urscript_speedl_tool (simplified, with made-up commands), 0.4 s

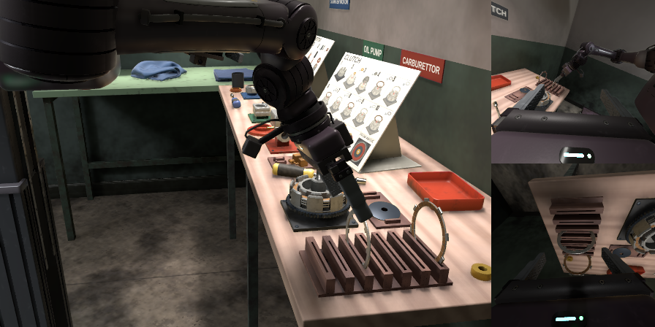R 151 290 603, 48 88 -5, -13 13 98, 110. L -70 117 991, 39 7 -92, -88 -25 -39, 110. Base. Camera 388, 0 36 93, 100 1 0

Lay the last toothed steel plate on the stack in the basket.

right: speedl(in_tool([0.043, 0.010, 0.081, -0.06, 0.00, 0.07]), a=5)
right: rq_move(0)
left: speedl(in_tool([0.000, 0.000, 0.000, 0.00, 0.00, 0.00]), a=5)
left: rq_move(0)
set_base([0.000, 0.000, 0.000])
